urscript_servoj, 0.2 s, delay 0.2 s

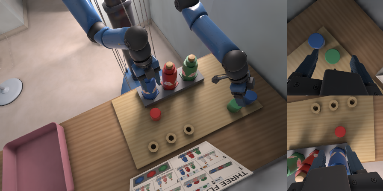R joints -22 11 109 -5 -106 18, 508 -61 265, 26 1 -97, 4 -100 0, 51. L joints 1 31 55 -20 -63 42, 700 293 159, 40 30 -87, 61 -80 0, 80. Torso joints 840. Base. Camera 824 -145 829, -45 5 -89, 40 90 -15
servoj([-0.3918, 0.1939, 1.8947, -0.0953, -1.8417, 0.3173]) # right
rq_move(116) # right
servoj([0.0181, 0.5382, 0.9624, -0.3415, -1.0915, 0.7275]) # left
rq_move(38) # left
set_torso([0.840])
set_base([0.000, 0.000, 0.0000])

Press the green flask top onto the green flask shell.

servoj([-0.3920, 0.1923, 1.8983, -0.0954, -1.8440, 0.3173]) # right
servoj([0.0180, 0.5354, 0.9663, -0.3412, -1.0936, 0.7268]) # left
set_torso([0.797])
set_base([0.000, 0.000, 0.0001])
